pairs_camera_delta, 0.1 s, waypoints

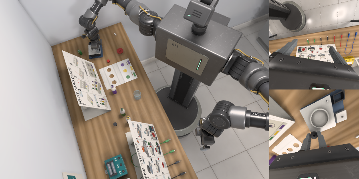R -273 -301 1540, 6 41 91, 6 -91 41, 24. L 325 228 989, 6 42 91, -2 91 -42, 110. Base. Camera 1338, -6 -42 -91

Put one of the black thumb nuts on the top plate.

R: position x=-1 y=+6 z=+10 grip=-24 | L: position x=-1 y=+0 z=+0 rotation rx=-0.1 ry=-0.3 rz=-0.5 | base forward=+0 left=+0 turn_left=+0.0
